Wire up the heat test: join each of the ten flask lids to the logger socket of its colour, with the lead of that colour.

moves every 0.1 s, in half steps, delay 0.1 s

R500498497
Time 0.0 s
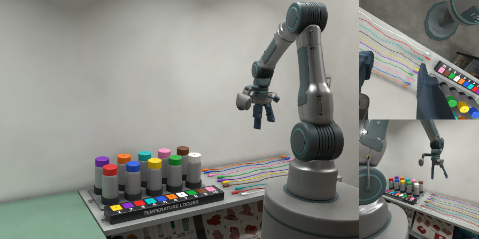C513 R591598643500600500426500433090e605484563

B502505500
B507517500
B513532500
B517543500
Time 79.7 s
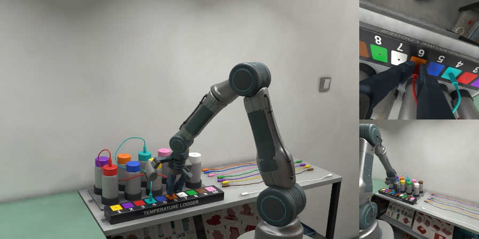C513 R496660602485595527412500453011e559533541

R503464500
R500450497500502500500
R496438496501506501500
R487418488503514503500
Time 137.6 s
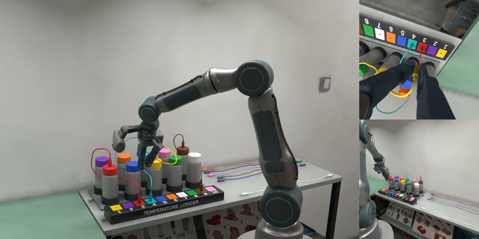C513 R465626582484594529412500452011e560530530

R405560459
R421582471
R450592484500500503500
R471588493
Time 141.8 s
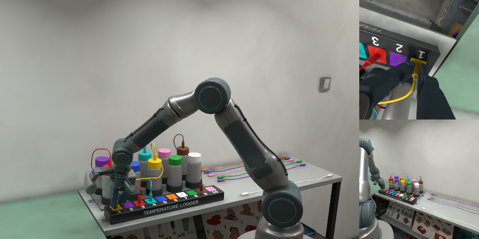C513 R443662574483594530412499452011e528546534

R504494498
R504492498
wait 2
R504492498499500501510
hold
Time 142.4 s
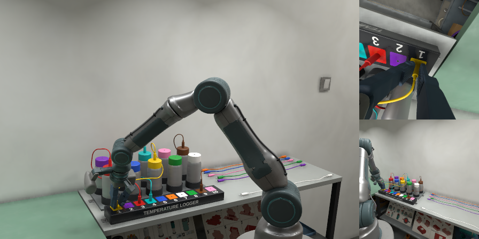C513 R443662574483594529412499452011e529545534

hold
R503496500
R500498500
hold
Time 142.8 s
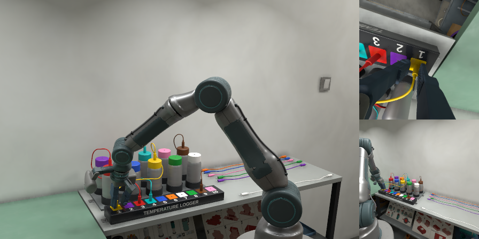C513 R443661573483594529412498452022e529545534

R502488491
R510466480499502499500
R519436474496506499500
R523408478490510496500
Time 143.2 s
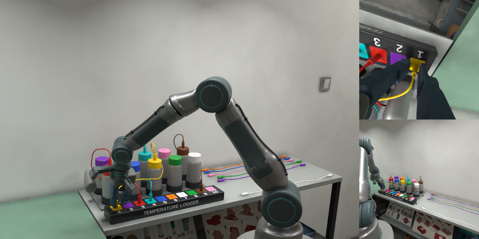C513 R444659572483594529412499453022e531544533

R529392494483516495515
R540386518476522494500
R556394540473528494500
R571406556471530493500
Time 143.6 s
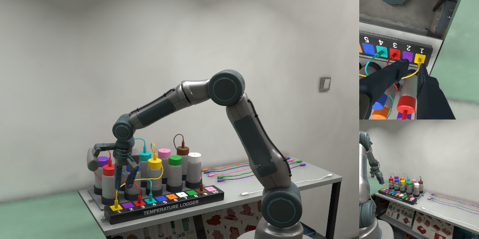C513 R449639570488597520407497463033e541538533

R582422564473532494500
R590436571473532497500
R594448575474532498500
R597456578476530500500
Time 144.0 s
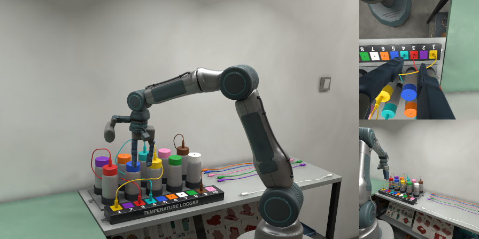C513 R465622583494600502401494485037e551534538

R600464578477530498500
R601468579477530501500
R601474579477530501500
R601478579479530502500
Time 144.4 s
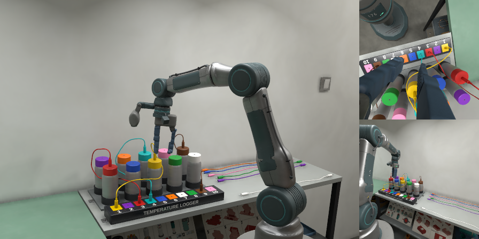C513 R485614599492599486401493508037e559533544

R601484579478530504500
R601486579479528505500
R601490582478528507500
R600494580479528508500
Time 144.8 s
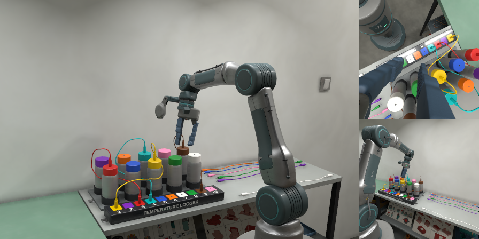C513 R506611615483595473405492530037e566534553

R600500583479530508500
R599504582479530511500
R599512582478528512500
R596518582478528515500
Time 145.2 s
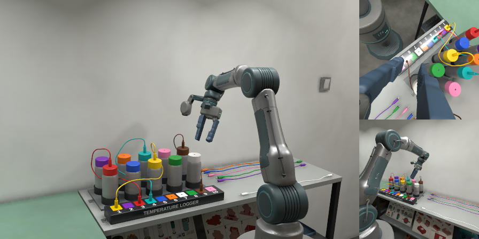C513 R527611633470588463414492551037e572539567

R592526584477528517500
R589536584478528518500
R580552581478528521500
R569566579476528524500
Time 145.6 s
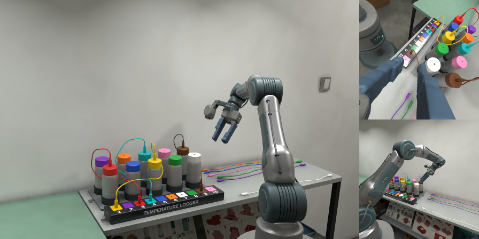C513 R547616651452576457427492568037e583550585

R556580575476526527500
R543594569477522528500
R527604557480520528500
R512612546481516526500
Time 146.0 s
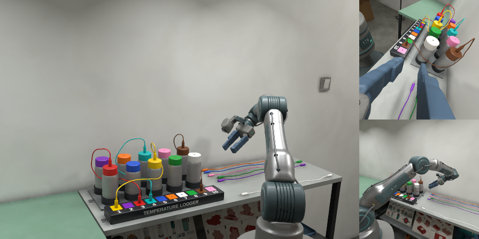C513 R559632667431558456443493582037e594572604

R499610534485512522500
R490600523488508516500
R485580511492506512500
R485560502
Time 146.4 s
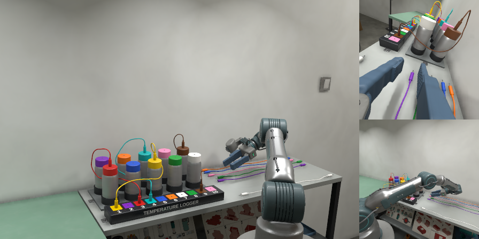C513 R560655676419541457451495587037e600596615

R487538496500502503500
hold
hold
hold
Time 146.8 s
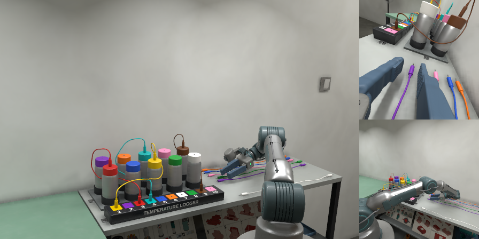C513 R558665676417537458452495588037e599603617

hold
hold
hold
R497496494
hold
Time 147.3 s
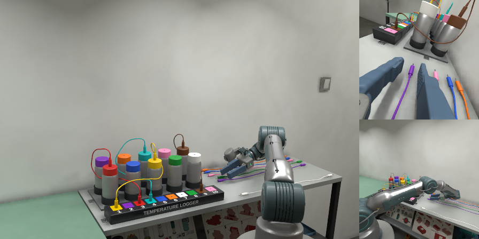C513 R558665676417537458453495588037e599602617

hold
hold
R495510485500502500484
R489520474
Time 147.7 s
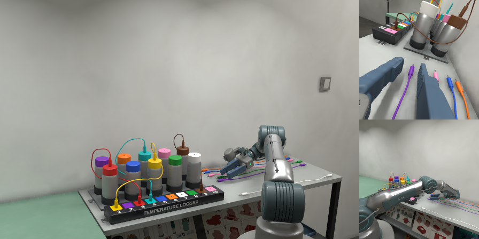C513 R558665676417537458453494588037e599602617

R486522474
R487518485
R487516491
R487514494
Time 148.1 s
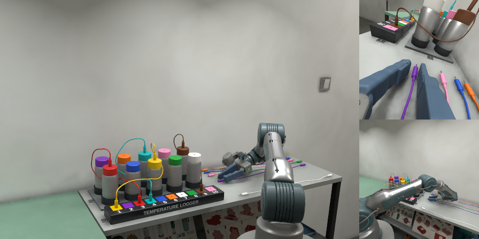C513 R555670672417537459453495588021e598599616

R491506495
R496504496500500500480
hold
hold
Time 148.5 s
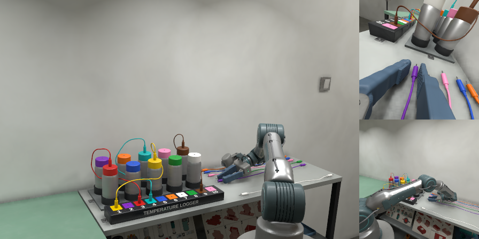C513 R554671671417537458453494588019e598600616

hold
hold
hold
R498478496501498496500
R501452496504496493500
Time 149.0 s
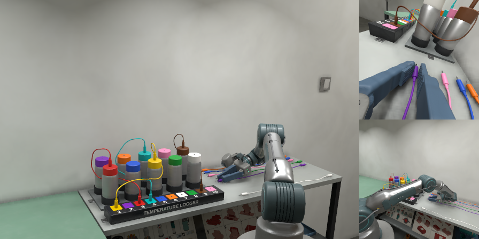C513 R554671671417537458453495588011e598600616

R511416494509492487500
R521396489515486481500
R525382485521480474500
R525380479527474470500
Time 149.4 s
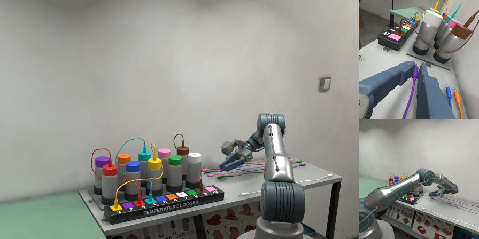C513 R557654670425549456447493584011e596588612

R520382469530472467500
R515386460532470467500
R506396446535468467500
R497408435537466469500
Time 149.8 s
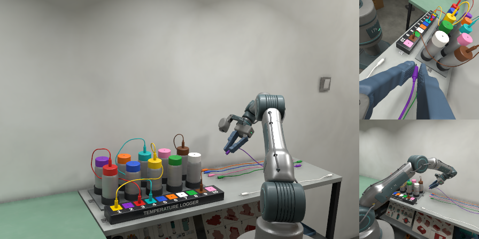C513 R561630664448574457429490570011e591567601

R482422422537464471500
R472432412537464474500
R462448403539464478500
R453460397539462481500
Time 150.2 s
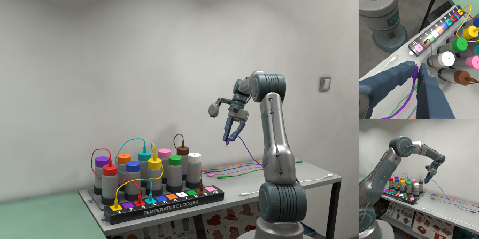C513 R556615648474592470412490547011e582545577

R441476395538462486500
R434488397538460488500
R428506401538460491500
R424518409535458494500
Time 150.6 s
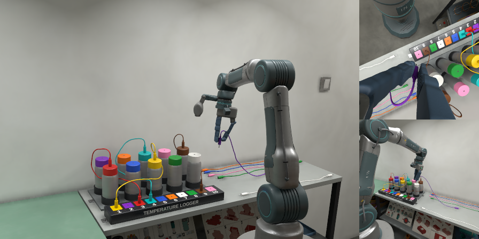C513 R544611627490599492402491518011e578530547

R418536420534458498500
R418552433534456501500
R417570449533458503500
R419580461530458506500
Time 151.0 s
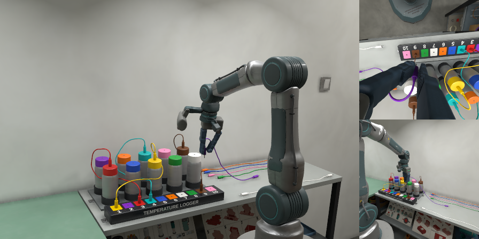C513 R527621611491599514401494484011e581527528

R424592474526460507500
R431598483522466509500
R446596491515474508500
R463586496510482507500
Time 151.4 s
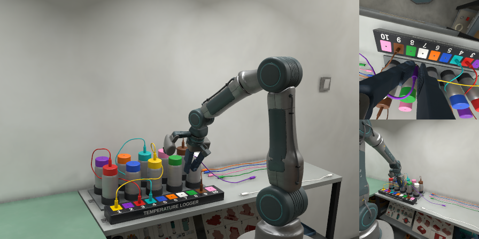C513 R511640606482594528409495458011e578527528

R482570499507488504500
R492552500
R499528501
hold
